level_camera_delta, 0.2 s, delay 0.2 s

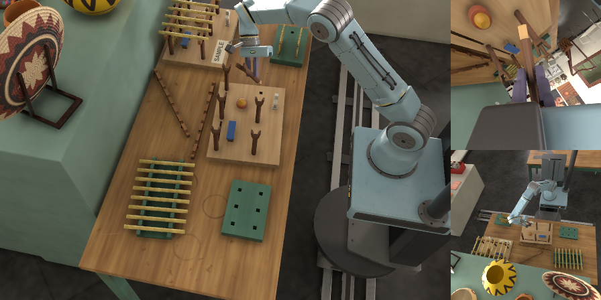R 80 1097 987, 4 73 -68, 84 -40 -37, 15. Base. Camera 1294, 0 85 53, 100 0 0

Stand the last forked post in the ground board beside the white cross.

R538555555474481547485 B500500500
